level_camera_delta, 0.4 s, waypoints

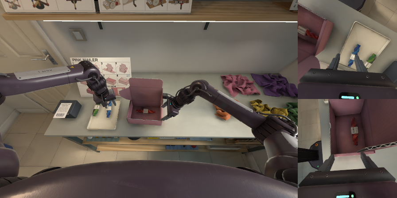R 94 620 334, -46 89 4, 8 0 100, 84. L -247 588 371, 3 100 4, -94 4 -33, 46. Base. Head 0 54. Camera 1560, 0 81 58, 100 0 0

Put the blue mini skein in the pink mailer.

R501512500500500498499 L456518537496528504500 B500500500
